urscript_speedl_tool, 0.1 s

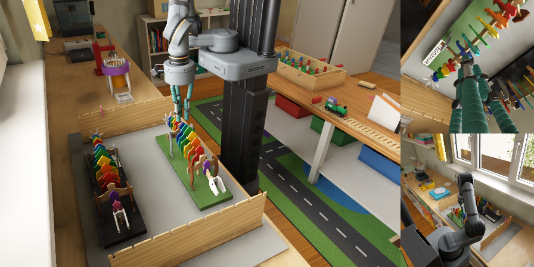R -69 496 850, 0 100 0, 40 0 -91, 20. Base. Camera 710, 0 56 83, 100 0 0

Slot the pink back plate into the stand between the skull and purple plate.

speedl(in_tool([-0.108, -0.112, -0.006, -0.02, -0.02, 0.98]), a=5)
rq_move(215)
set_base([0.000, 0.000, 0.00])
